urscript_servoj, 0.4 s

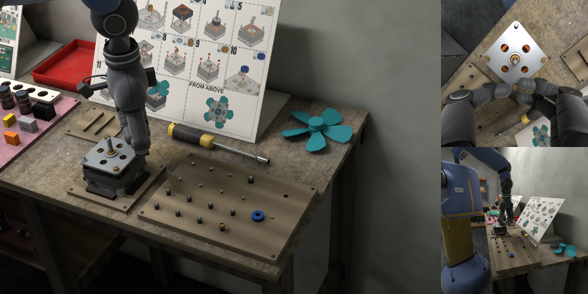R joints 115 17 -115 113 -66 15 83, 663 19 62, 0 0 -100, -18 98 0, 10, tips 0 -17 158, 15 15 160, -15 15 160. Torso joints 575. Camera 787 -917 766, 2 79 -62, 99 -9 -7
servoj([2.0044, 0.3024, -2.0072, 1.9640, -1.1463, 0.2688, 1.4502])
rq_move(238)
set_thumb([0.000, -0.017, 0.158])
set_index([0.015, 0.015, 0.160])
set_middle([-0.015, 0.015, 0.160])
set_torso([0.575])

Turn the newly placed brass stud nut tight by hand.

servoj([2.0176, 0.3062, -2.0164, 1.9895, -1.1320, 0.2677, 1.3743])
rq_move(251)
set_thumb([0.000, -0.013, 0.158])
set_index([0.015, 0.011, 0.160])
set_middle([-0.015, 0.011, 0.160])
